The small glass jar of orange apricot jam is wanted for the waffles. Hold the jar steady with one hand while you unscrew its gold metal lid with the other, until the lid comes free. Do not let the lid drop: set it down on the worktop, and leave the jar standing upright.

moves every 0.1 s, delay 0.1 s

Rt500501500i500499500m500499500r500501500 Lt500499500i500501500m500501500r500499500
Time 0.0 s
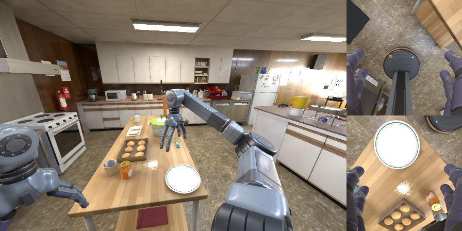C517 R503588402500600500440500420151t522413676i522587676m478587676r478413676e582566347 L410598303500600500560500580151t522588676i522412676m478412676r478588676e378555204

R493501500500501500500t500509500i500491500m500491500r500509500 L502503507502501501500t500491500i500509500m500509500r500491500
R483502501500504500500t500512500i500488500m500488500r500512500 L504508518505503503500t500488500i500512500m500512500r500488500
R472504502500506500500t500511500i500489500m500489500r500511500 L507515529508506505500t500489500i500511500m500511500r500489500
R463505503500508500500t500508499i500490499m500490499r500510499 L509520538511508506500t500492500i500511500m500511500r500489500
R458506503500509500500t500505500i500489500m500489500r500511500 L510521542513509506500t500495500i500511500m500511500r500489500
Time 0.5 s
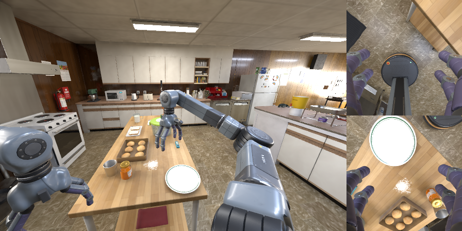C517 R494589402500600500435500424130t522425676i522575676m478575676r478425676e580559349 L412603313495599509565497576131t522575676i522425676m478425676r478575676e379556208

R457506502500509501500t500505500i500489500m500489500r500511500 L510521542514511507500t500495500i500511500m500511500r500489500
R458506502500510501500t500506500i500488500m500488500r500512500 L509521540514511507500t500494500i500504500m500504500r500496500
R458507503501510501500t500508500i500489500m500489500r500511500 L509520538514511506500t500493500i500504500m500504500r500496500
R458508503501510501500t500508500i500489500m500489500r500511500e468480507 L509519536514511506500t500500501i500506500m500506500r500494500
R458508503500511501500t500508500i500495500m500495500r500505500 L507519534514511506500t500488501i500527499m500527499r500473499
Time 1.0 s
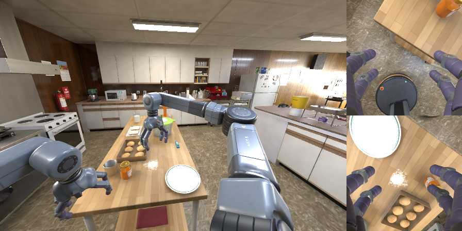C517 R471593404501600500422501437103t522435676i522558676m478558676r478442676e564539353 L416614336488593533579489560110t522565676i522436676m478436676r478564676e382560216

R458509503500512501500t500509500i500496500m500496500r500505500 L507519533515511506500t500497500i500501500m500501500r500499500
R458509503501512502500t500509500i500498500m500498500 L506519532515511505500t500490499i500508500m500508500r500492500
R458510502501513502500t500502500i500491499m500491499r500509499 L506519530514511505500t500503499i500486500m500486500r500514500
R459511502501514501500t500513499i500473496m500473496r500526496 L506518530515511505500
R461513502501514501500t500501500i500498500m500498500r500501500 L505518529515511505500
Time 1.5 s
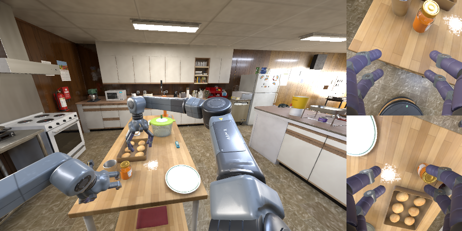C517 R448598406501600499409500457084t522446676i522549676m478549676r478452676e544531356 L420624355488581558591486539097t522559676i522444676m478444676r478556676e384568220

R463513502500515501500t500501500i500508501m500508501r500492501e465503502 L504519528515510506500
R466513502500515501500 L504519527516509506500
R470515503501515501500 L504519526517508505500
R474515502501515501500 L503519524517507505500
R478515501500514501500 L502518523517506506500
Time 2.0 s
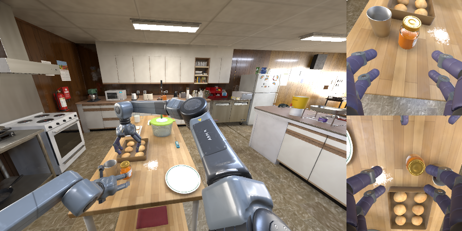C517 R430606407501600500401501484083t522449676i522551676m478551676r478449676e524532356 L422633370492560580597487519106t522562676i522438676m478438676r478562676e386578221

R482515501500514501500 L502518522517505506500
R486515501501515500500 L502518521517503507500
R491513500501512500500 L506513517515502506500e518550496
R495508500500507501500 L507506510510501503500e524559490
R498505500500505501500 L500505504506499502500e529563484
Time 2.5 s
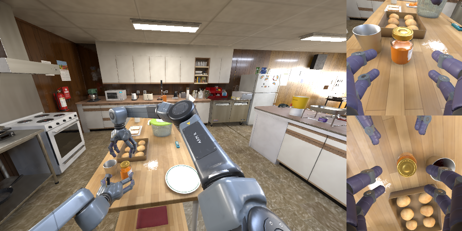C517 R422614407501600500400501509084t522449676i522552676m478552676r478449676e514535355 L425641382494535593599494509106t522562676i522437676m478437676r478562676e392596222

R499503499501504500500 L497505503505499503500e534559485
R499504499501503500500 L499505504506500503500e538552488
R498504500500504500500 L497506503506499502500e541547490
R499506500500505500500 L496508503506499503500e542540492
R499507500500506500500 L496509504507498503500e540533495
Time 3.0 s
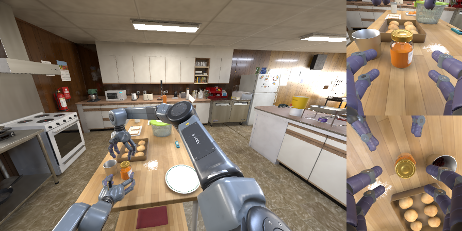C517 R421616407500600500402500517084t522449676i522552676m478552676r478449676e512535355 L424643384492527596600498509106t522562676i522437676m478437676r478563676e410624216

R500505500500504500500 L498505503505498502500e528520498
L499503500502499501500e513509499
L500499500
hold
hold
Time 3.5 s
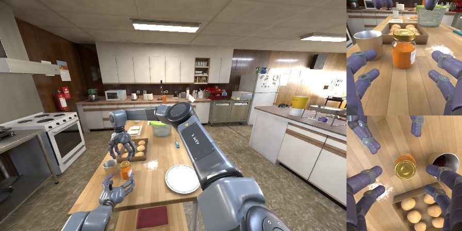C517 R421618407500600500402500522084t522449676i522552676m478552676r478449676e512536355 L423645385490521597599500510106t522562676i522437676m478437676r478563676e421633215

R500500500
R500502500t500505500i500495500m500495500r500505500 L499500502t500493500i500504500m500504500r500496500
R499507501 L498502509e506499509
R499513502t500505500i500495500m500495500r500505500 L497505517i500504500m500504500r500496500e510497516
R499518502t500505500i500495500m500495500r500505500 L498507524t500499500i500505500m500505500r500495500e512494523
R499521502t500505500i500495500m500495500r500505500 L497507527e512490527
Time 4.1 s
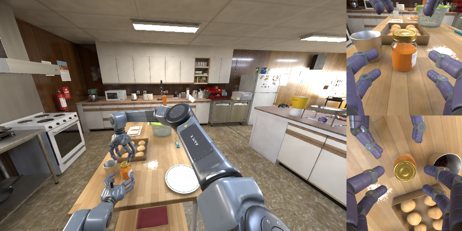C517 R421622408500600500402500522074t522454676i522547676m478547676r478453676e511538356 L422647391490521597599500510095t522556676i522441676m478441676r478559676e423632219

R500521501t500505500i500495500m500495500r500505500 L497506528i500505500m500505500r500495500e510487529
R500519500t500505500i500495500m500495500r500505500e496503500 L497505526t500499500i500505500m500505500r500495500e506483528
R500516499t500505500i500495500m500495500r500505500e495499498 L498504521t500498500i500505500m500505500r500495500e502481524
R499512499t500505500i500495500m500495500r500505500e496498498 L499503516t500497500i500505500m500505500r500495500e499482519
R500508499t500505500i500495500m500495500r500505500e497500499 L499502511t500496500i500505500m500505500r500495500e499486514
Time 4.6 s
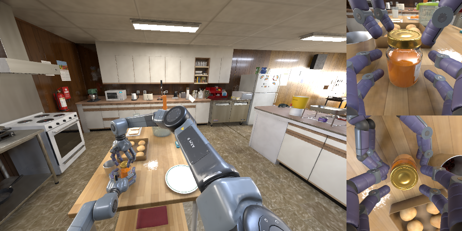C517 R420633408500600500402500522059t522461676i522540676m478540676r478460676e509540356 L421650404490521597599500510088t522555676i522448676m478448676r478552676e427624233

R501505500t500505500i500495500m500495500r500505500e499500500 L499501507t500496500i500505500m500505500r500495500e499491509
Rt500505500i500494500m500494500r500505500 Lt500496500i500505500m500505500r500495500e499496504
Rt500505500i500494500m500494500r500506500 Lt500495500i500505500m500505500r500495500
Rt500505500i500494500m500494500r500506500 Lt500495500i500505500m500505500r500495500
Rt500500499i500499500m500494500r500506500 Lt500495500i500505500m500505500r500495500
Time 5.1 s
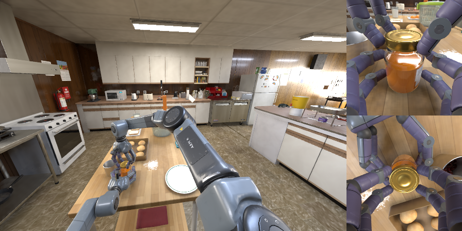C517 R420634408500600500402500522046t522468676i522533676m478532676r478468676e508540355 L420650407490521597599500510074t522548676i522455676m478455676r478545676e426619237

Rt500499500m500494500r500506500 Lt500495500i500501500m500505500r500495500
Rt500512496i500484495m500485495r500515495 Lt500495500m500500499r500499500
Rt500527491i500464486m500467486r500533486 Lt500495500
Rt500538483i500449474m500452474r500549474 Lt500495500
R500499499500497500500i500450474m500451474r500548474 L500499500t500488498i500519497m500519497r500482497
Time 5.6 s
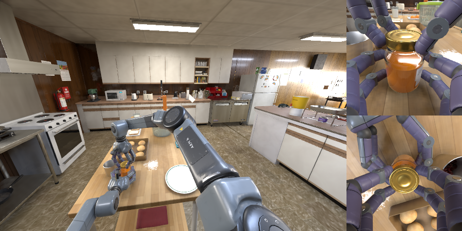C517 R420635408500600500402500522040t523471675i522530675m478528675r478472675e508540355 L420650407490521597599500510067t522542676i522456676m478456676r478543676e426619237

R500499499500490500500 Lt500475493i500539489m500540489r500462489
R500499499500481500500r500547475 Lt500463486i500555477m500555478r500447477
R500499499500471500500i500450474 Li500553478m500552479
R500499499500462500500m500454475e499498499 Lt500463486i500550480m500550481
R500499499500454500500 Lt500462486i500548482m500548482
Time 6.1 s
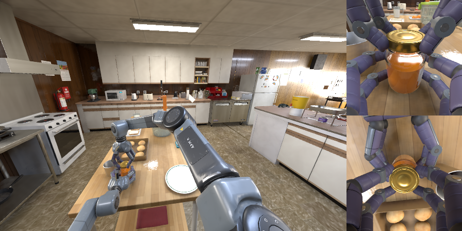C517 R420635408500600500401500490038t526473675i522530675m478526675r478473675e508541356 L420650407488521597599500513061t522541676i522461674m478461673r478542676e428621238

R501499499500449499500 Lm500548483
R501499499499448499500
R500499500499449500500e499499499
R500499500500450500500
R500499499500450500500
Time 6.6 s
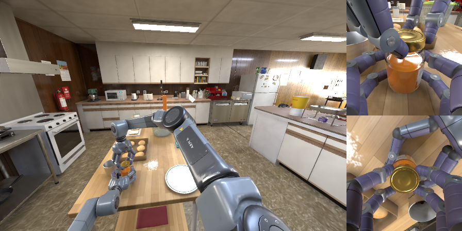C517 R420634408500600500448500415038t525473675i522530675m478526675r478474675e508540355 L420650407489521597599500511062t522541676i522460675m478460674r478541676e428620237

R501499500500450500500 Li500550480m500550481
R501499500500451500500t496534485i501450475m501454476r501546476e500499500
R501499501500451500500i501450475m501454476r501546476
R500499500500451500500i501450474m501454475r501546475e499499500
R500499501499451500500i502450475m502454475r502546476
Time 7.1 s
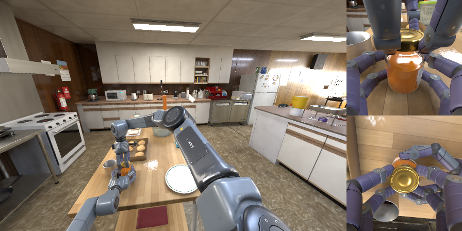C517 R420634408500600500537500407038t524473675i522530675m478526675r478474675e508540355 L421650407490522597599500511062t522540676i522460675m478460674r478541676e427619238

R500499501499451500500i502450475m502454475r502546476
R501499501500451501500i502450475m502454475r502546476e501498500
R501499501500451501500i502450475m502453475r502546476
R500499502500451501500i502450475m502454475r502546476
R500499502500451500500i502450475m502454475r502546476e501501500
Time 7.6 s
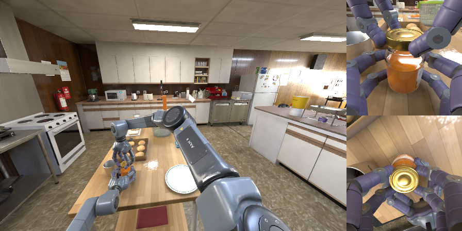C517 R420634408500600500597500474038t524473675i522530675m478526675r478474675e508540355 L420650407490522597599500511062t522540676i522459675m478460674r478541676e427619238

R500499502500451500500i502450475m502454475r502546476
R500499502500451500500i502450475m502454475r502546476e499499499
R500498502500452501500i502450475m502454475r502546476
R499498502500451501500i502450475m502454475r502546476
R499497502500451500500i502450474m502454475r502546475e499501500
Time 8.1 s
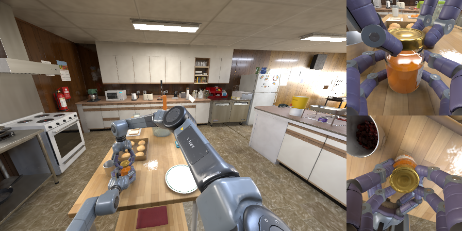C517 R421634408500600500579500562038t524472675i522530675m478526675r478474675e509540356 L420650407490522597599500511062t522540676i522459675m478460674r478541676e426619238

R499496501500451500500i503450474m503454475r503546475
R499496501500451501500i503450474m503454475r503546475e498498500
R499495501500452501500i503450474m503454475r503546475
R499495500500453500500i503451474m503454475r503546475
R499495500500456500500i503451474m503454475r503546475
